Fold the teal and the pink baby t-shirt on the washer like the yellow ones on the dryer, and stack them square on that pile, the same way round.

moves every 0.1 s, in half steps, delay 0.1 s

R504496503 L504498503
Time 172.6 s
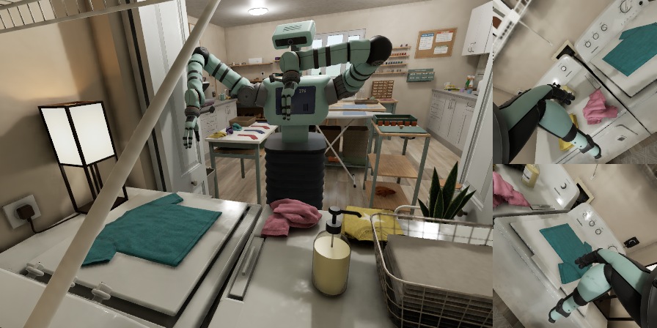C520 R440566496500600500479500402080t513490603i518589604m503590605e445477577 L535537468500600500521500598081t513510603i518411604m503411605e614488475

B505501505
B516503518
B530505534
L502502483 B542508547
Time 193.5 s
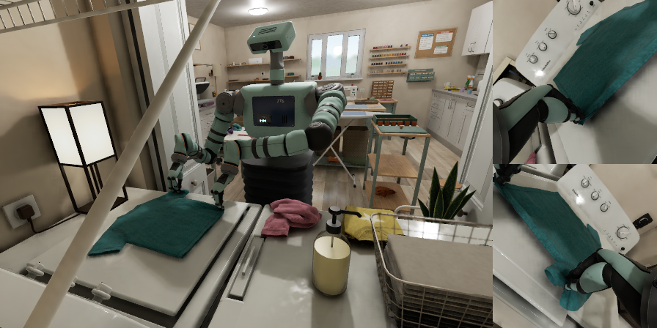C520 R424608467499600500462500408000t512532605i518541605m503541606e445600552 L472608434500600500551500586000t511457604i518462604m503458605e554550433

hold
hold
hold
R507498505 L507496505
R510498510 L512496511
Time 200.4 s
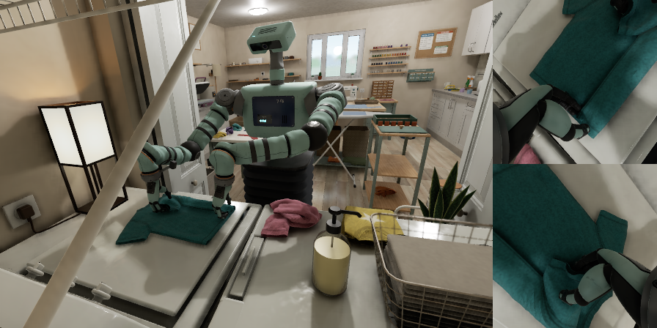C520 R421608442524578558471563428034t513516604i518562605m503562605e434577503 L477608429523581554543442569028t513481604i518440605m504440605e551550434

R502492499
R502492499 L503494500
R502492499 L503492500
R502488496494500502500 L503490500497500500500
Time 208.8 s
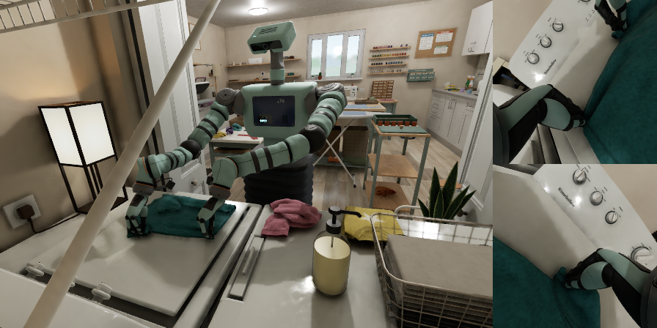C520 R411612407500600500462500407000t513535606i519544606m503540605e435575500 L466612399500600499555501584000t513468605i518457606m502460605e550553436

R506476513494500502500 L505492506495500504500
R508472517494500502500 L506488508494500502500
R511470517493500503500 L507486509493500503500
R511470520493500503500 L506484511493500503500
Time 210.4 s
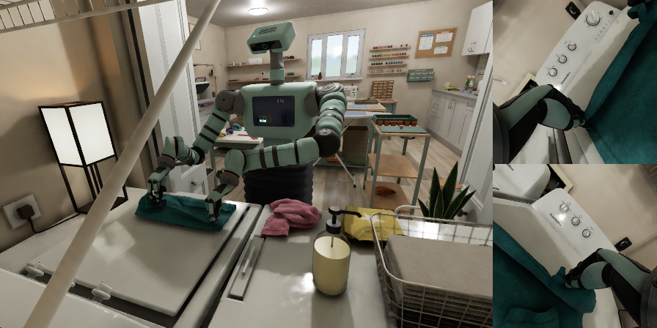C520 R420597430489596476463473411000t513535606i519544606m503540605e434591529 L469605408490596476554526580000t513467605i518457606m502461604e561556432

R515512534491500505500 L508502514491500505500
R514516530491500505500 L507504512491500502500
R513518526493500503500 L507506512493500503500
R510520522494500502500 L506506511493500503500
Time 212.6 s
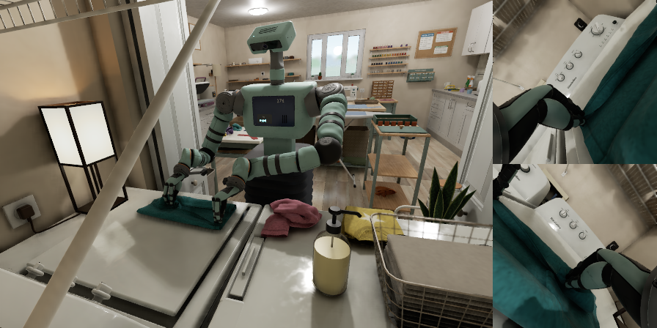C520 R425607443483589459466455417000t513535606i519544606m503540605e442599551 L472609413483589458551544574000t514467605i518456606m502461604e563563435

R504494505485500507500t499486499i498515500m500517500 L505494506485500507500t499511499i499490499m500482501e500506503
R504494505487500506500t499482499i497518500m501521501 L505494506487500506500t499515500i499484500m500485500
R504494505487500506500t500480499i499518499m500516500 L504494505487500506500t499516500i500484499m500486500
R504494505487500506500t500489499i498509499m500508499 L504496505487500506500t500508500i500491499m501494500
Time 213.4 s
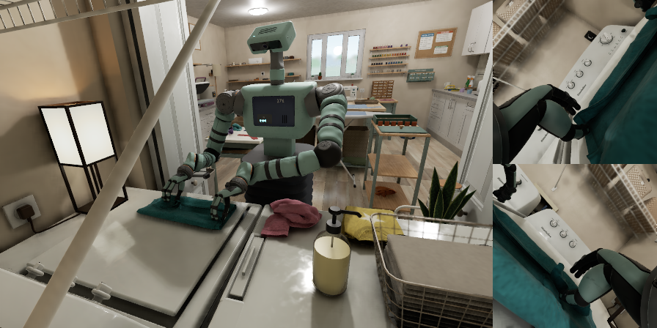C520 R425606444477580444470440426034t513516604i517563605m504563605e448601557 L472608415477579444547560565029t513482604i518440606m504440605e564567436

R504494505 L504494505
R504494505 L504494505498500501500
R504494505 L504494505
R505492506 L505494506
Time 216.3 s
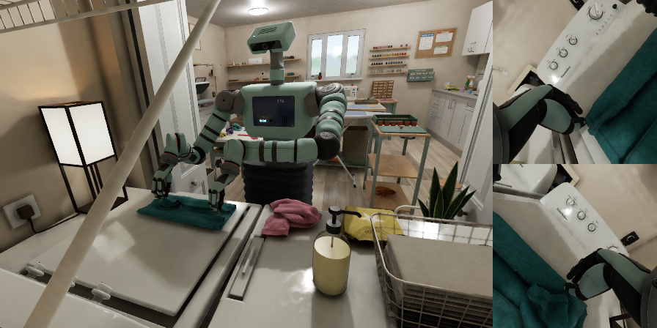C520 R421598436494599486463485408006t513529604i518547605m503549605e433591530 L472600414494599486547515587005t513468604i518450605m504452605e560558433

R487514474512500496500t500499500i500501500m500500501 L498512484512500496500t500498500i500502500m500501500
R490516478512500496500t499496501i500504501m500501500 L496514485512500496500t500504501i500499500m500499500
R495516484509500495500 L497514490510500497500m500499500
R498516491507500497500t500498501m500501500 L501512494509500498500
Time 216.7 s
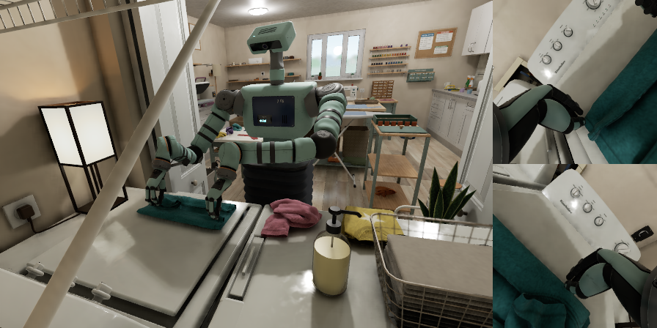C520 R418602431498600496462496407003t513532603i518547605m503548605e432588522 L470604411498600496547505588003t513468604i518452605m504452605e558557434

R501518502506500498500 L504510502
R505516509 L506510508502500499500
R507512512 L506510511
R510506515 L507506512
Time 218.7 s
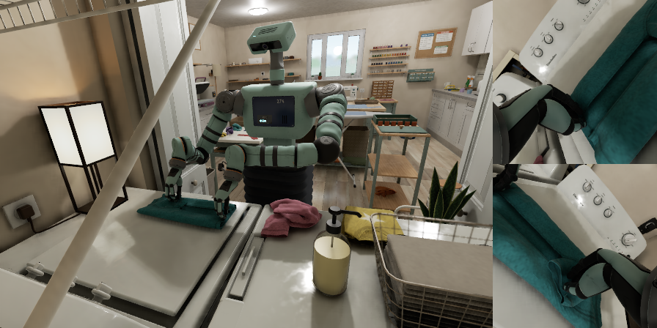C520 R428608452500600500462500407007t513530604i518549605m503549605e436595540 L475610423500600500547500588007t513471604i518451605m504451605e561562435

R509492518 L507490512
R509484518 L506484511
R508476517 L507476509
R508470514 L506468511
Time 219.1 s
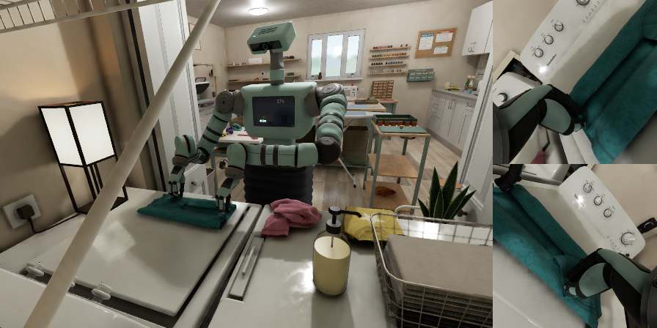C520 R429607456500600500462500407007t513530604i518549605m503549605e437596543 L476608426500600500547500588007t513471604i518451605m504451605e562563435

R507464512 L505464509
R506464511 L506464508
R505476506 L504476505
hold
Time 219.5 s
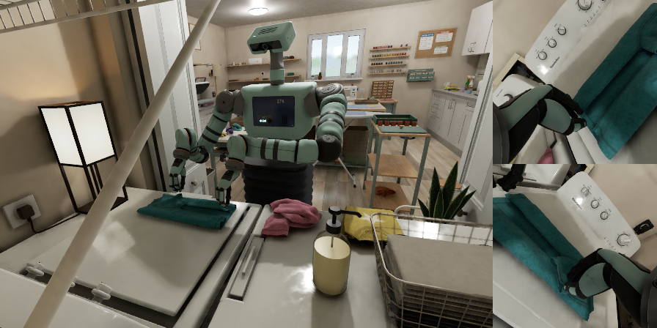C520 R430600458500600500462500407007t513530604i518549605m503549605e435595543 L477602427500600500547500588007t513471604i518451605m504451605e562560433

hold
hold
R509494493t500494500i500506500m500506500 L501494494500504500500t500506500i500494500m500494500
R517492483498498501500t500488500i500512500m500511500 L499492486500508500500t500511500i500488500m500488500
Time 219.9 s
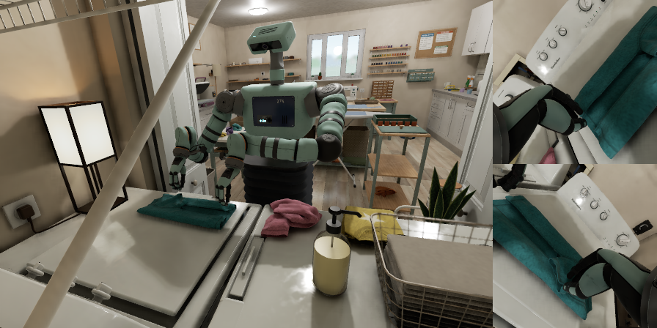C520 R431599458500600500462500407007t513530604i518549605m503549605e435595542 L477601427500600500547500588008t513471604i518451605m504451605e562560433

R524494476498496501500 L497494480500512500500m500490500
R527494470500494500500i500506500 L494494477500514500500
R531492468500494500500 L493492472498516501500
R534490465500494500500 L491490469498516501500
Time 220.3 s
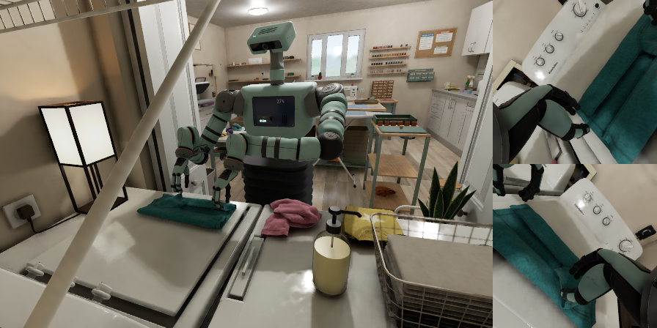C520 R435599452500600500465500406029t513519604i518560605m503560605e436595537 L475600422500600500555500583029t513481604i518439605m504440605e563558432

R537492463500492500500 L489488468500518500500
R537492460500492500500 L489488468501520502500
R540490458500492500500 L490490465500520503500
R542490456498492501500 L490490462498522501500
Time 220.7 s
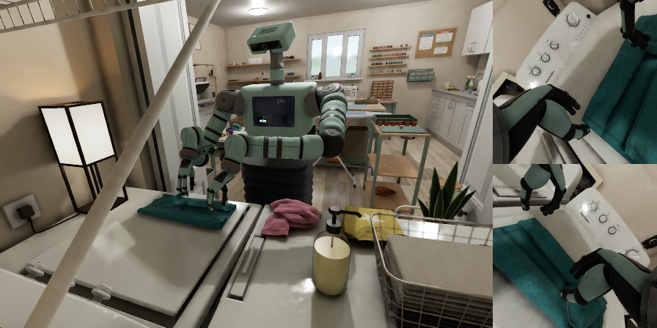C520 R443597444500600500471500404029t513518604i518560605m503560605e438594528 L472598415500600500567500574030t513482604i518439605m504440605e563556431

R542490456498492501500 L490490462500522500500
R539490456500492500500 L488488463500520500500
R537490457500492500500 L487488464500520500500
R539490459499492498500 L488490466498520501500
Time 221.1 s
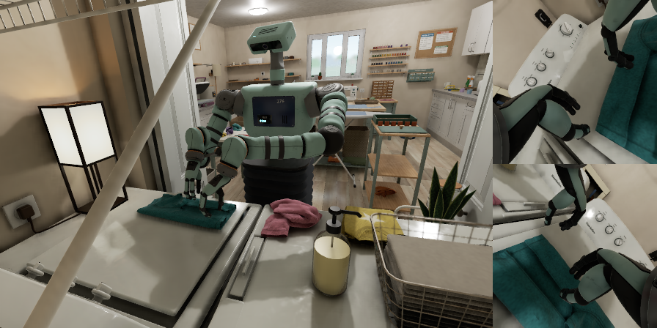C520 R451596433500600501476500403029t513518604i518560605m503560605e441592517 L470597406500600500578500563030t513482604i518439605m504440605e562553430

R537492463497492500500 L489490468498520501500
R534492465498494501500 L492490471500518500500
R531492468500494500500 L492492473500516500500
R529492472499494498500 L493492478498514501500
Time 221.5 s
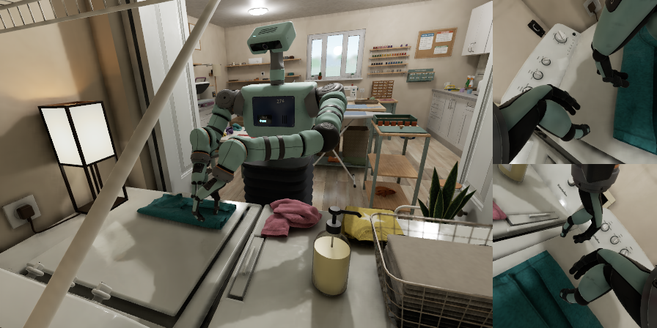C520 R459595425499600500482500402029t513518604i518560605m503560605e444589509 L467595399500600500586499551030t513482604i518439605m504440605e558550431

R524492476 L493492482498512501500
R519494482498498501500 L496494485500510500500
R511494491 L499494493
R504496499500498500500
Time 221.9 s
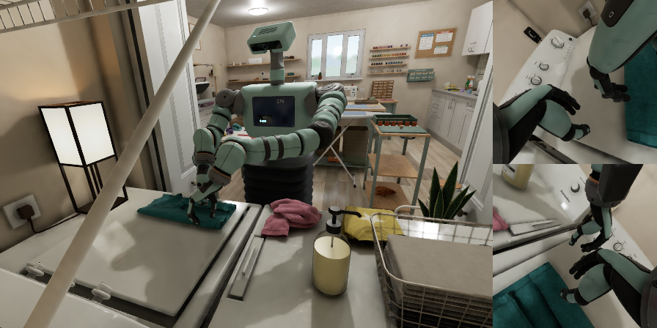C520 R463594420499600500484500401029t513518604i518560605m503560605e446587504 L465594395500600501590500543030t513482604i518439605m504440605e554549432

L501496502498500501500
hold
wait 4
R500498503
hold
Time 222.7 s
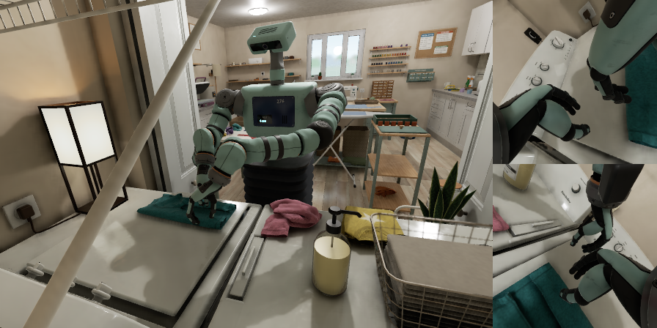C520 R464594419500600500485500401029t513518604i518560605m503560605e446587503 L465594394500600500590500543030t513482604i518439605m504440605e554549432

hold
R502496503
hold
B500500496
B501498485
B502497470
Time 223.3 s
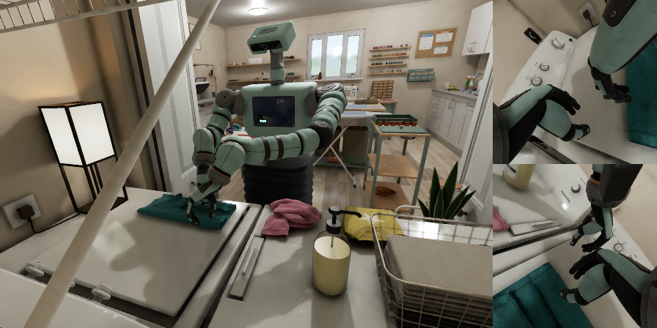C520 R463594420500600500484500401029t513518604i518560605m503560605e446587504 L464594395500600500590500543030t513482604i518439605m504440605e554549432

B502495456
B502494445
B503493436
B503492431
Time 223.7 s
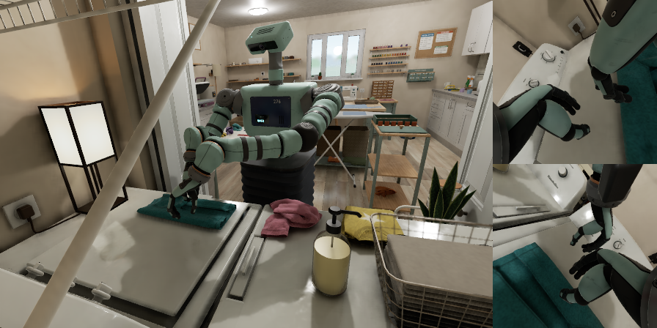C520 R448594429499600500472500404029t513518604i518560605m503560605e441587515 L446594404500600500595500531030t513482604i518439605m504440605e539549431

B503492431
B503493434
B503493441
B502494452
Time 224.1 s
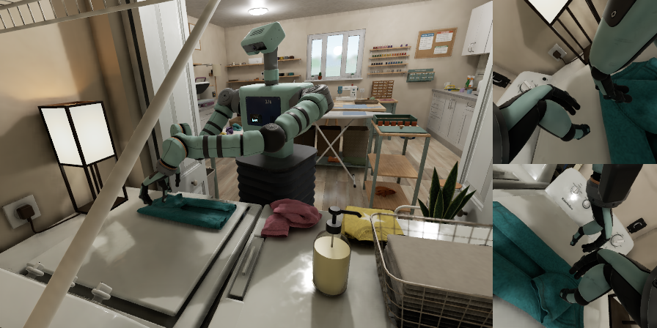C520 R425594450500600500453500412029t513518604i518560605m503560605e437587535 L418594426500600500599500511030t513482604i518439605m504440605e515549432

B502496465
B501498480
hold
hold
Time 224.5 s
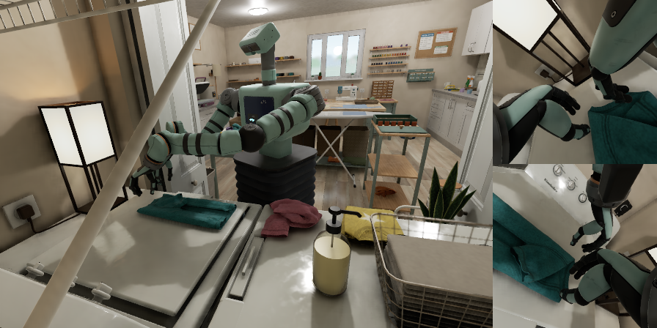C520 R414594463500600500443500418029t513518604i518560605m503560605e436587546 L405594440500600500600500500030t513482604i518439605m504440605e502549435

hold
hold
hold
hold
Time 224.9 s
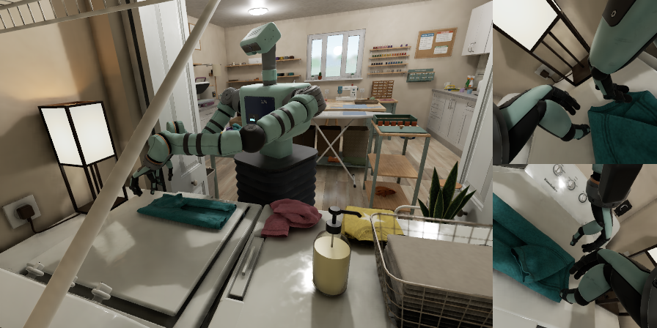C520 R415594463500600500443500418029t513518604i518560605m503560605e436587546 L405594439500600500600500500030t513482604i518439605m504440605e502549435

R499504502500502500500t500502500i500499500 L501504503500502500500
R499510502500506500500t501509499i500495499m500497499 L501510503500504500500t500494499i500502500m500502500
R499516502500510500500t500503500i500498500m500499500 L501514503500504500500t500498500i500501500
R497520501500510500500t501510498i500494499m500496499 L498518504500506500500t500496500i500502500
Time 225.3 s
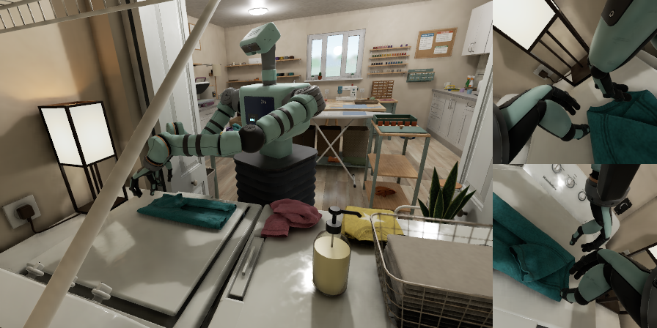C520 R414596463500600500442500419026t513521604i518559605m503560605e436587547 L405596440500600500600500498028t513481604i518439605m504440605e502549436

R496522500500512500500t499497501i500501501m500500501 L497524505500508500500t501489498i500506499m500504499
R493524501500514500500 L496526505500508500500t500501500i500499500m500501500
R495526502500514500500 L496526505500508500500i500500501m500499501
R495526502500512500500i500501500 L497524505499506502500m500498501
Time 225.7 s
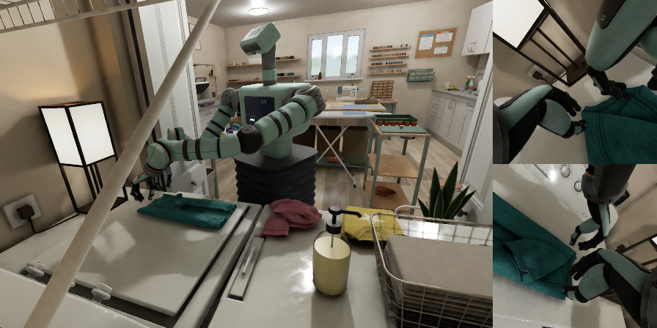C520 R413601463500600500434500424022t513523604i518557605m503558605e438589547 L404601440500600500600500493017t513473603i518443604m504443605e500551439

R495522502499512502500t500499500 L497522505499506502500m500499500
R497520501499512502500 L498520504500506500500
R497518501500510500500 L501516503500506500500
R499512502500506500500 L500512504
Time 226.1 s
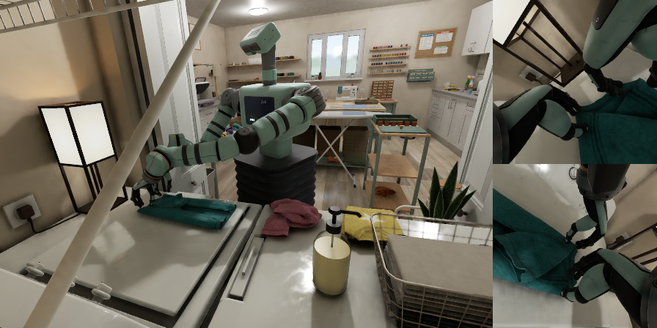C520 R411607463500600500428500431025t512520605i518558606m503558606e440590548 L402607441500600500599500488025t513479604i518442606m504442605e497553444

R499506502 L501506503498502499500
R502500501 L504498502
hold
hold
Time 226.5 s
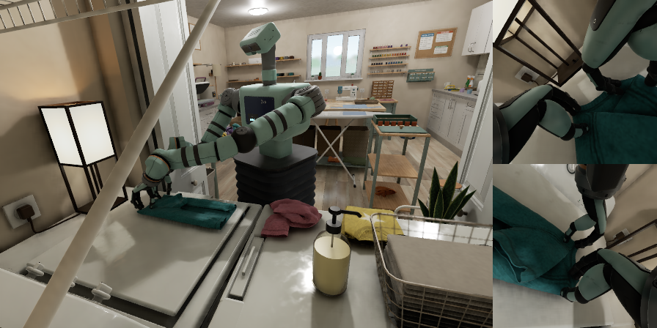C520 R411609463500600500426500433025t512520605i518558605m503558606e440591548 L402609441500600500599500486025t513479604i518442606m504442605e496553447

hold
hold
L505496503
hold
hold
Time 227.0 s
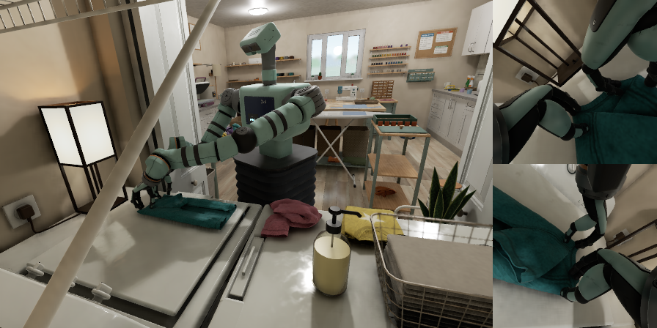C520 R411609463500600500426500433025t512520605i518558605m503558606e440591548 L402609441500600500599499486025t513479604i518442606m504442605e496553447

R502496501500502500500
R502498501 L504498502
R502502501 L504500502
R502504501 L504502502
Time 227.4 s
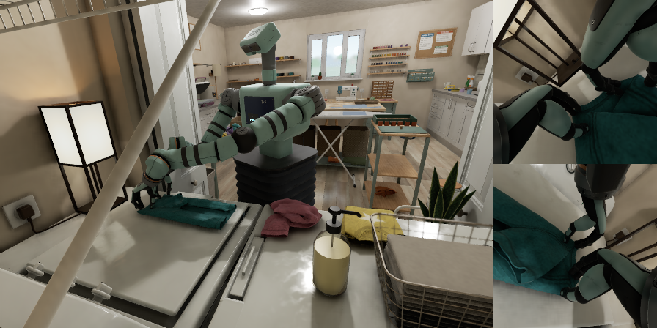C520 R411610463500600500425500434025t512520605i518558605m503558606e441591548 L402610441500600500599500486025t513479604i518442606m504442605e496553447

R502502501 L505502503
R502502501 L505502503
R504502502 L506502501
R504500502 L504502502
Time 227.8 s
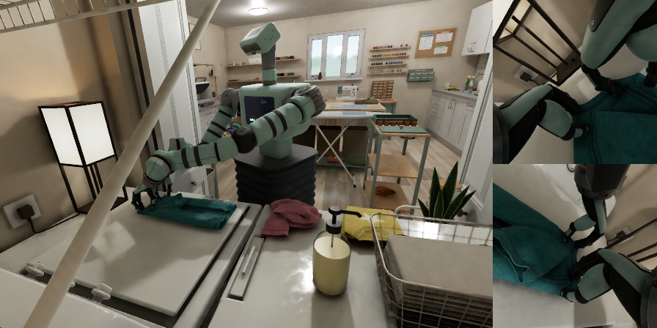C520 R411611463500600500425500434025t512520605i518558605m503558606e441591548 L402611441500600500599500486025t513479604i518442606m504442605e496553448

R502500501 L504502502
L504502502
R503500499 L506504501
L506504501t500501501
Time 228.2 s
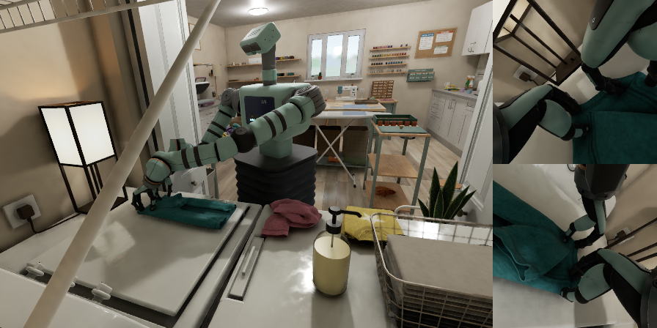C520 R411611464500600500425500434025t513520605i518558605m503558606e441591549 L402612442500600499599500486025t513480604i518442606m504443605e495553449

hold
L504504500m500498501
R500500500
hold
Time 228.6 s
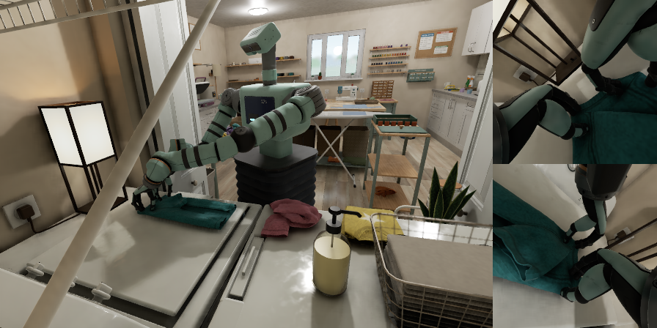C520 R411612463500600500425500434025t512520605i518558605m503558606e441591548 L402612442500600499599500486025t512479605i518442606m504442604e495553449

Lm499498502
Rt500504500i500497500m500496500 Lt501497500i500504500m500501501
R503500499t500506500i500494500m500494500 L506504501t500495500i500506500m500504501
R504500497m500494500 L509504500t500494500i500506500
R502500496t500505500i500494500m500494500 L512504499t500494500i500507500m500504501
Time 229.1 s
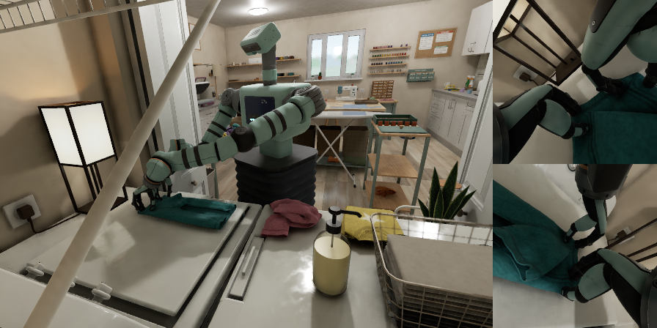C520 R411612463500600500425500434020t512523605i518556606m503555606e441591548 L402612442500600499599500486021t512478605i518445606m503444605e495553449

R502502496t500505500i500494500m500494500 Lt501494499i500507499m500505500
R502502496t500505500i500494500m500494500 L509504500t500494500i500507500m500505500
Rt501505500i500493500m500493500 L510504498t500494500i500506500m500505500
R501502498t501506499i500493499m500493499 L510502498i500506500m500504501
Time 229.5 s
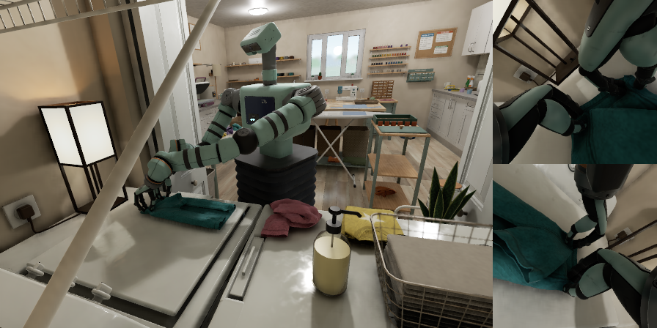C520 R411612463500600500425500434008t512528605i518549606m503549606e441591548 L403612442500600499599500486009t512472605i518453606m503450605e497555446

R502502496t501506500i500492499m500493499 L510502498t501494500i500508498m500505500
R502502496i500493498m500493499 Lt501493500m500506500
R502502496t501502499m501493499 L508504497m500506499
Rt502512496i499493497m501494497 Lt501497499i499503499m500507499
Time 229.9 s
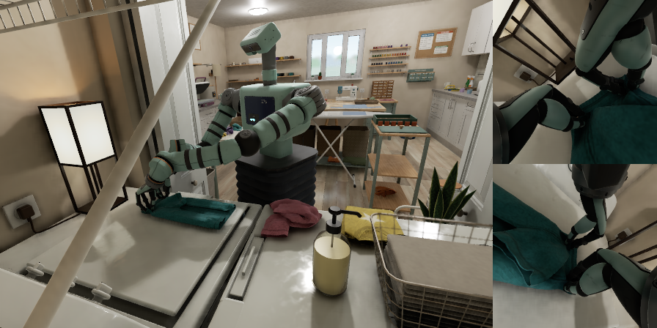C520 R411612462500600500425500434001t511530606i518543606m503544607e441591547 L404612441500600499599500486001t512469606i519457606m503454606e498555444

R503502499t503521492i498488495m501492495 Lt501490497i499506498m500503498
Rt504528489i498485493m501490494 Lt502482494i498512496m501506497
Lt503474490i498517493m501508496
Ri499484493 Lt503472488i497518491m501509495
R500500500 L504504500
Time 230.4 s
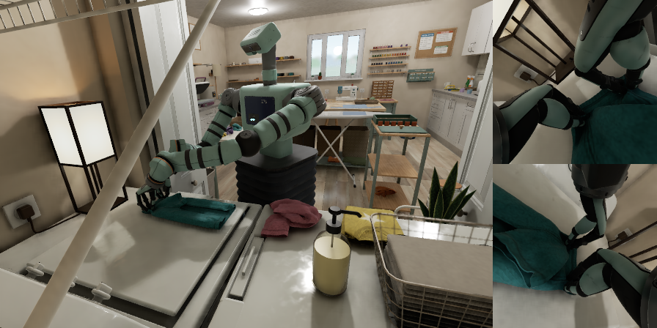C520 R411612462500600500425500434000t511530605i517542605m502543607e441591547 L405612441500600499599500486000t512468606i518456606m504455606e499556444

hold
hold
hold
R504490502499500502500 L505492498501500503500
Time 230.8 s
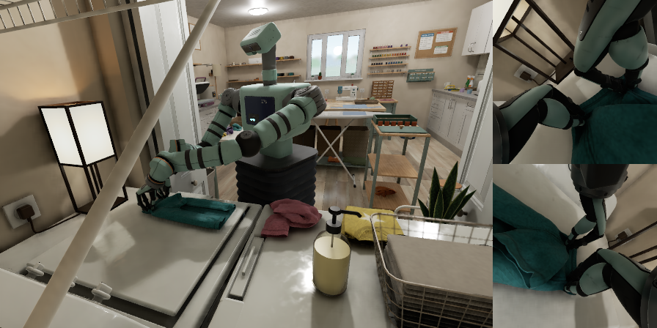C520 R411612461500600500425500434000t511530605i517541605m502543607e441591547 L405612441500600499599500486000t512468606i519456606m505455606e499556444

R506480501501500503500 L506482496503500504500
R510470498502500505500 L508472497502500505500
R512464497502500505500 L512464497502500505500
R516460499502500505500e491488487 L516460494504500506500
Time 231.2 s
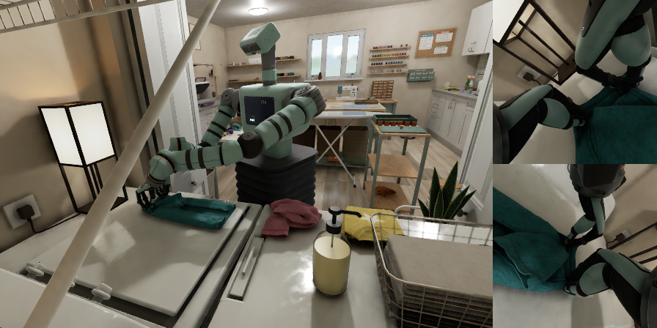C520 R412609461498600501425499434000t511530605i517541605m502543607e441591546 L405609441498600500599502486000t512468606i519456606m505455606e501556440

R519458498503500508500e481482489 L518458495503500508500
R520458496504500511500e488484483 L520458494503500508500
R523458493505500509500e492482479 L524460492505500509500
R529460490505500509500e489480477 L528462491506500512500
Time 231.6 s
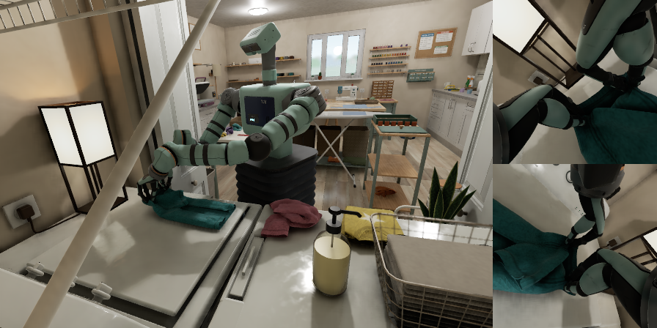C520 R415600461492600503425496433000t511530605i517541605m502543607e440588543 L408600439493600502599508486000t512468606i519456606m505455606e507556432

R532464489504500511500e487478476 L531464491506500512500
R532468489504500511500e490478475 L535468488504500511500
R534470490505500509500e492478474 L535470488505502509500
R534474490505500509500e495478473 L536476490505502509500
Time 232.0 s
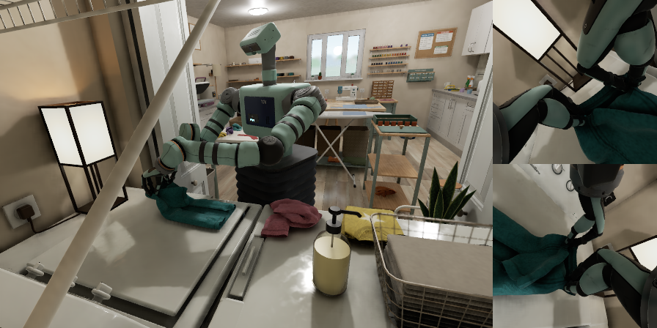C520 R421593458484599506426492433000t511530605i517541605m502543607e438584538 L414593437484599505598517487000t512467606i519456606m505455606e517557425

R535478488503500508500e497480474 L534478490505500509500
R532482489503500508500e498480477 L532482489503500508500
R531486491503500508500e506488478 L531486491504500506500
R528488493502500505500 L528490493502500505500
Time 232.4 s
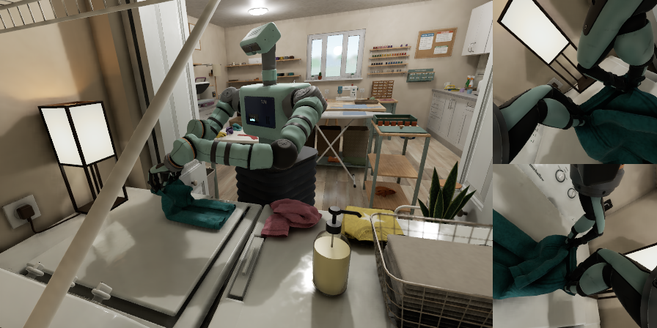C520 R428588455478597508426489433000t511530605i517541605m502543607e437580532 L421589434478597508596523487000t512467606i519456606m505455606e526559420

R522490495503500504500 L522492495502500505500
R512494497 L512494497
R504496502 L504496500
hold
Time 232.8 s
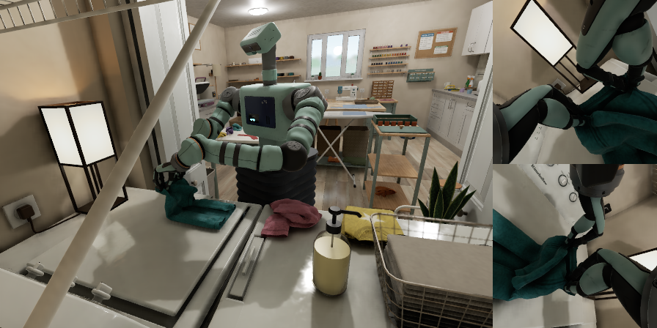C520 R433587454475596510427488433000t511530605i517541605m502543607e440580529 L426587432474596510595527487000t512467606i519456606m505455606e531560417

hold
R501498503499500502500
hold
L500498504
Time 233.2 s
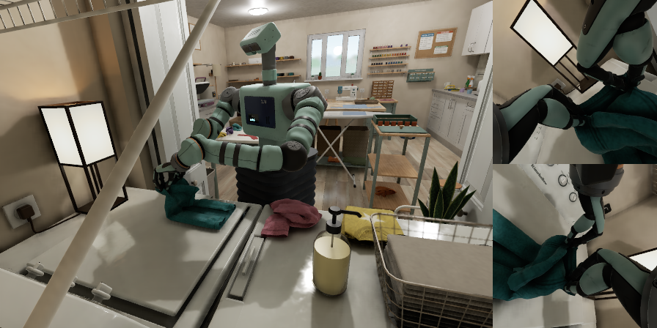C520 R433587454474596510427488433000t511530605i517541605m502543607e440580529 L425587432474596510595527487000t512467606i519456606m505455606e531560417

R501496503 L498498504
hold
hold
hold
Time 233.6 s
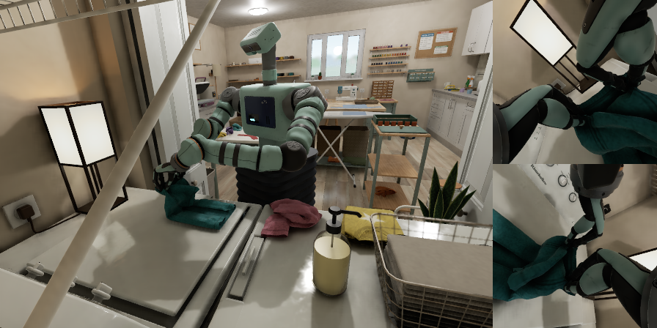C520 R433587454474596510427487433000t511530605i517541605m502543607e440580529 L425587432474596510595527487000t512467606i519456606m505455606e531560418

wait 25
B497504500
B490516500
B482529500
B477537500
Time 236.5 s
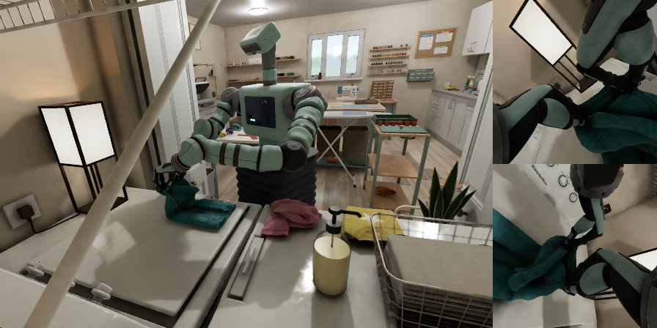C520 R434587453475596510427488433000t511530605i517541605m502543607e444580528 L426588432475596510596526487000t512467606i519456606m505455606e534560417

B476539500
B479534500
B486523500
hold
